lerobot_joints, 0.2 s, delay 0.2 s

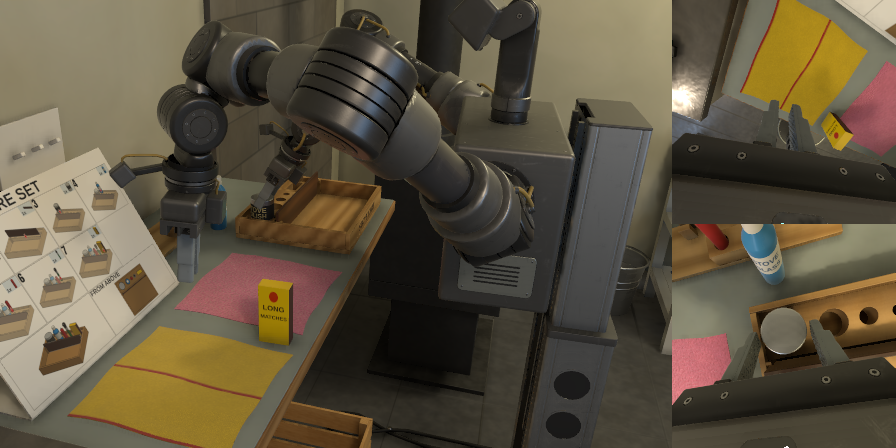R joints 118 26 -115 122 -69 -15 7, 551 -192 90, 50 -2 -87, -6 -100 -1, 62. L joints 150 47 -135 110 -80 31 -29, 462 410 223, 8 2 -100, 18 -98 -1, 14. Torso joints 671. Base. Camera 111 1134 638, 19 -90 -40, -98 -22 3
{"right_j1.pos": 117.7, "right_j2.pos": 25.9, "right_j3.pos": -115.5, "right_j4.pos": 122.3, "right_j5.pos": -69.5, "right_j6.pos": -15.5, "right_j7.pos": 7.2, "right_grip.pos": 57, "left_j1.pos": 150.1, "left_j2.pos": 47.4, "left_j3.pos": -135.4, "left_j4.pos": 109.7, "left_j5.pos": -79.7, "left_j6.pos": 31.5, "left_j7.pos": -29.5, "left_grip.pos": 13, "t1.pos": 671.0, "forward.pos": 0.0, "left.pos": 0.0, "turn_left.pos": 0.0}

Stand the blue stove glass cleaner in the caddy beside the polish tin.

{"right_j1.pos": 121.9, "right_j2.pos": 26.0, "right_j3.pos": -114.0, "right_j4.pos": 115.7, "right_j5.pos": -69.8, "right_j6.pos": -6.3, "right_j7.pos": 1.2, "right_grip.pos": 57, "left_j1.pos": 149.9, "left_j2.pos": 47.2, "left_j3.pos": -135.4, "left_j4.pos": 109.5, "left_j5.pos": -79.6, "left_j6.pos": 31.5, "left_j7.pos": -29.5, "left_grip.pos": 13, "t1.pos": 671.1, "forward.pos": 0.0, "left.pos": 0.0, "turn_left.pos": 0.0}
